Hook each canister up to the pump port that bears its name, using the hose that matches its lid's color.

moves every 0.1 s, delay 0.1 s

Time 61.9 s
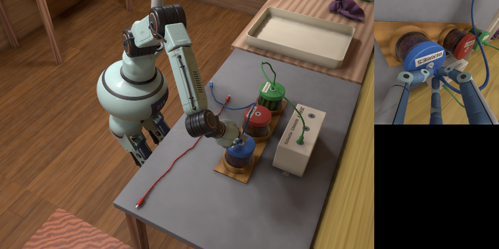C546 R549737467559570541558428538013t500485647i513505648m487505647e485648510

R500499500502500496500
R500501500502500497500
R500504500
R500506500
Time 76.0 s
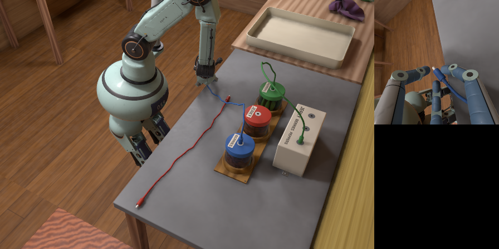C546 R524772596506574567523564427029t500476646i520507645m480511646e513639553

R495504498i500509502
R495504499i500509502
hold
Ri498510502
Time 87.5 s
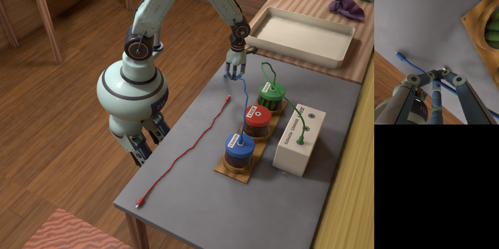C546 R556753574499600500486500401000t500495647i504504647m494504646e498626569

R519530504500504499500
R513530503500503499500
R508525501500502499500
R504517501
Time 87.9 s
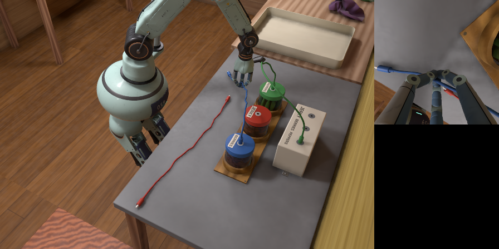C546 R564766575499600500480500402000t500495647i504504647m494504646e511635570

R502509500
hold
hold
hold
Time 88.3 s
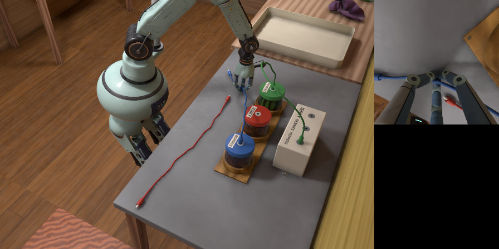C546 R566771576500600500479500402000t500496647i504504647m494504646e515638570

hold
hold
R502500506500499500500
R504500513500497500500
R506501521500496500500
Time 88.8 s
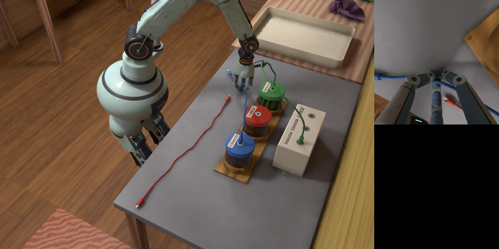C546 R566770576500600500480500402000t500496647i504504647m494504646e515638570

R508501526500495500500
R509501527500494500500
R508501526500494500500
R507501521500495500500
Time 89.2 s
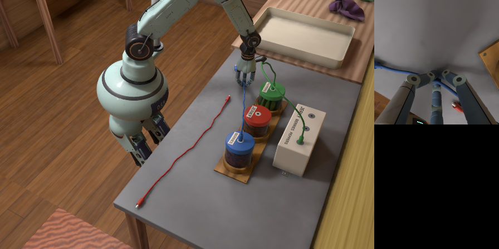C546 R569771588500600500488500401000t500496647i504505647m494504646e518640577

R505500515500496500500
hold
R500500502
hold
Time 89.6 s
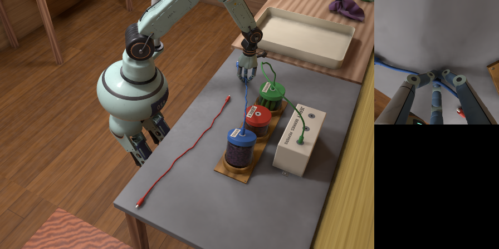C546 R571771593500600499493499400000t500496647i504505647m494504646e518641579

hold
hold
hold
hold
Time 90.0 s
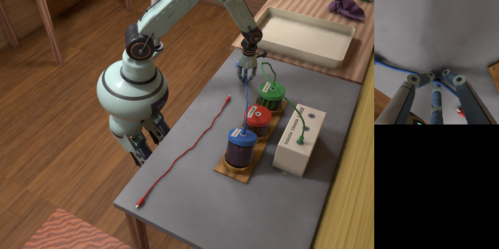C546 R571771593500600500493500400000t500496647i504505647m494504646e518641579

R500500499
R500500497
R499500494
R499500493
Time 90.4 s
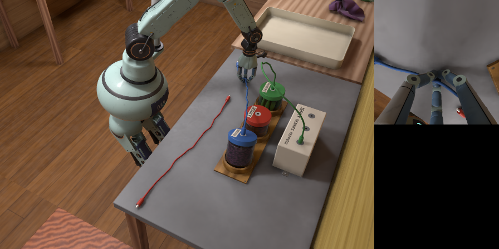C546 R571771592500600500493500400000t500496647i504505647m494504646e518641578

R499500492
R499500492
R499500492
R499500492
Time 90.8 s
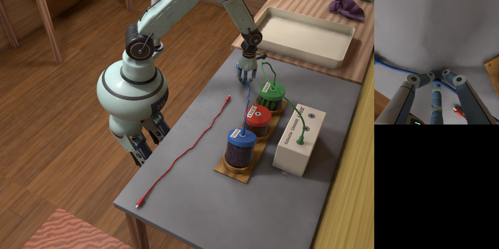C546 R570771589500600500493500400000t500496647i504505647m494504646e518640576

R499500492
R498500492
R498500489
R498500487
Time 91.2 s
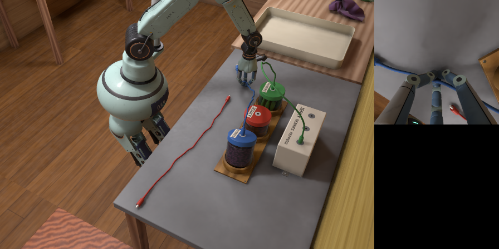C546 R570771586500600500493500400000t500496647i504505647m494504646e517640575

R498500486
R497500485
R498500488
R499500491
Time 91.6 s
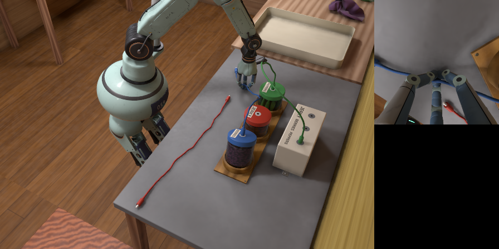C546 R569771579500600500493500400000t500496647i504505647m494504646e517639572

R499500495
hold
hold
hold
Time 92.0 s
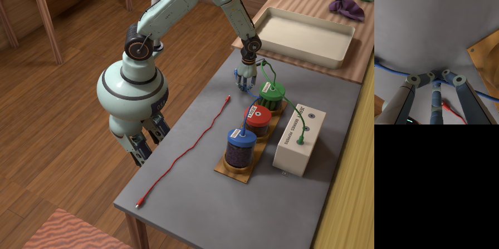C546 R568771577500600500493500400000t500496647i504505647m494504646e516639571

hold
Rt500524483i471481472m528484475
Rt500508492i487490487m513492489
Rt500489499i508502498m494504499
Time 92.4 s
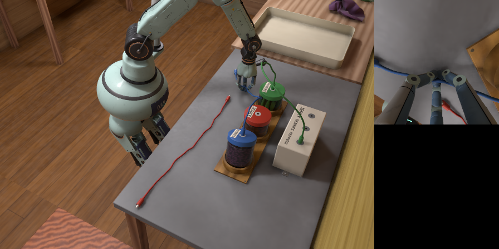C546 R568771577500600500493500400000t500495647i504504647m494503646e516639571

Rt500482500i515507500m486508501
hold
hold
hold
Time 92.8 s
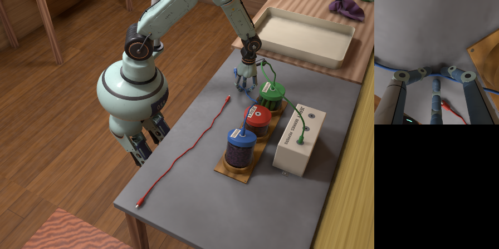C546 R568771577500600500493500400025t500478646i517510646m482510646e516639571

hold
Ri501501500
hold
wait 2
R500499500
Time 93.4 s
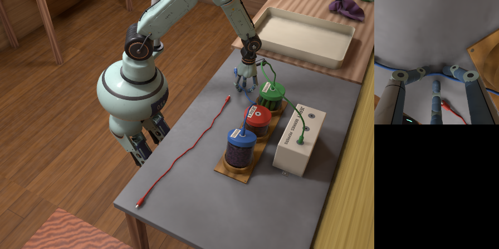C546 R568771577500600500493500400030t500477646i520512647m480511646e516639571

R500498500
R500495500
R500491501
R500484502
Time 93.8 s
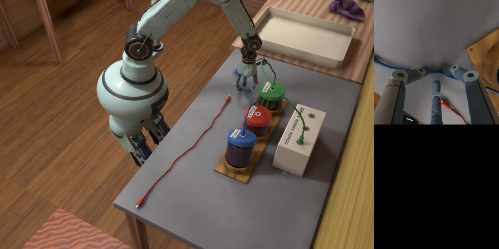C546 R568769577500600500493500400030t500477646i520512647m480511646e516639571

R500477503
R500473504503500500500
R499473506506500500500
R499475510510500500500
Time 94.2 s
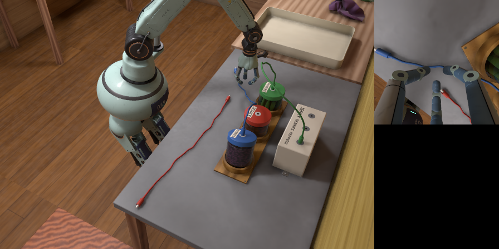C546 R568759579501600503493503400030t500477646i520512647m480511646e510634571

R499480514515500500500
R499486518518500500500
R499493521519499499500
R499499524519499499500
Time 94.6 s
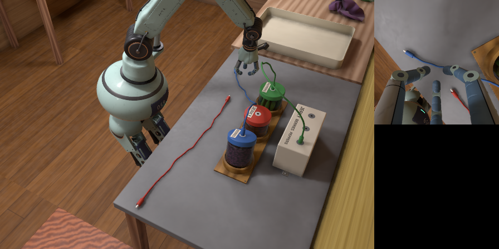C546 R568751588501596528494528404030t500477646i520512647m480511646e505630568

R498505524519500499500
R497511523519500499500
R497514522520500499500
R497517520519500499500
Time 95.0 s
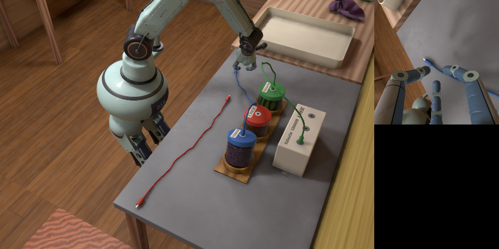C546 R567753598503586551495551414030t500477646i520512647m480511646e508633566

R497519517517500499500
R497517512513500499500
R497513508509500499500
R498508504
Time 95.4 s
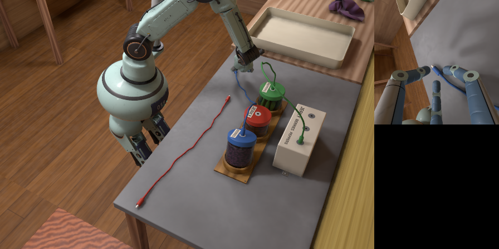C546 R566760605504573569496569428030t500477646i520512647m480511646e517641563

R499503501502500500500
hold
hold
hold
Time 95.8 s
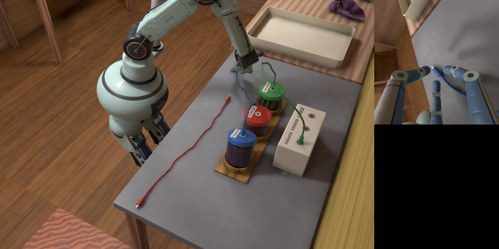C546 R566761605504570571496571430030t500477646i520512647m480511646e519643562

R497505504
R495510509499499500500
R493513512
R492514512
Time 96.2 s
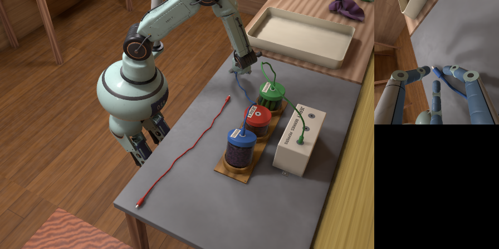C546 R564764608503571570497571429030t500477646i520512647m480511646e520644563

R494514509
R496512505
R498508502
R499505501
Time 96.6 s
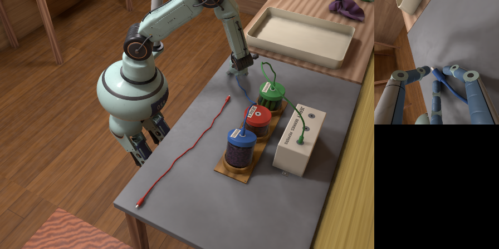C546 R562770611504571570497570429030t500477646i520511646m480511646e523647565

Rm500502501
Ri500503501
Ri500504501
Rm499505501
Rt500508500i491498501m509497501
Ri490497499m510497499
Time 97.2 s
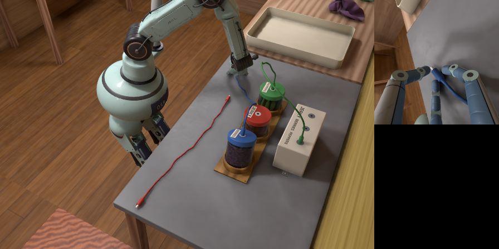C546 R562770611504571570497570429028t500477646i520509646m481509646e523647565

Ri492498499m508498499
R500501501i497502501m503502501
Ri498503501
Ri499503501m502503501
Ri499504501m501503501
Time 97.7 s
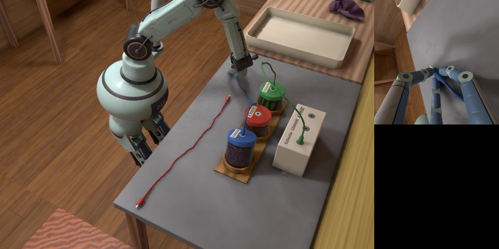C546 R562770611504571570497570429014t500485646i514506647m487506647e523647565

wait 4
Ri485494493m516493492
hold
Rm516494492
Ri486498494m515498493
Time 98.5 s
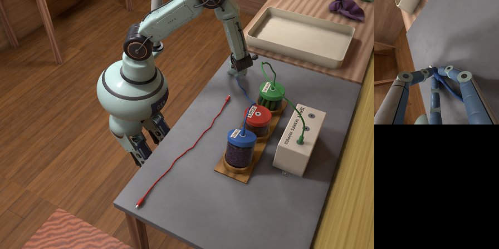C546 R562771611503571570497570429012t500484647i514503647m488502647e524647565

hold
Rt500501500
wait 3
R500497500
R500493500
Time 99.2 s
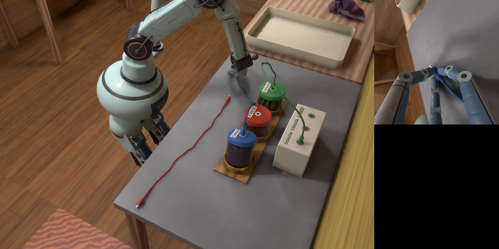C546 R562771611504571570497570429012t500484647i514503647m488503647e524647565

R499481499498499500500
R499468497496499500500
R498456496493500499500
R497448495491500498500
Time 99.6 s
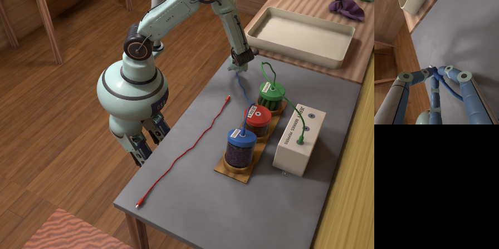C546 R562763611503573568497568427012t500484647i514504647m488503647e518641566

R496445492490499498500
R495445489489499499500
R495446487489499499500
R494447484490499499500
